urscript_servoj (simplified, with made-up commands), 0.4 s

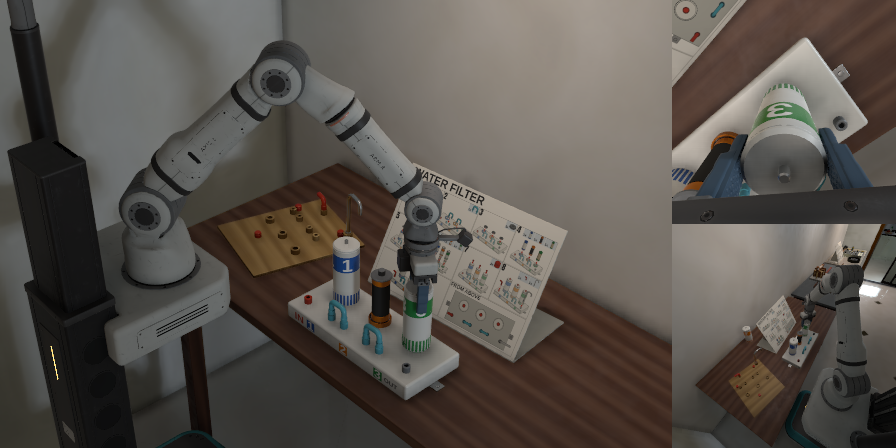R joints 50 37 102 0 41 165, 405 -416 165, -1 0 -100, -57 -82 0, 59. Torso joints 538. Base. Camera -796 -1515 1375, 56 63 -54, 75 -67 0
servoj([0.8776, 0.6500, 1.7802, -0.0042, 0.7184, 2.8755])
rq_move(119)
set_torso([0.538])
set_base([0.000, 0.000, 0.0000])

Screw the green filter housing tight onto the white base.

servoj([0.8744, 0.6558, 1.7644, -0.0071, 0.7366, 2.7982])
rq_move(96)
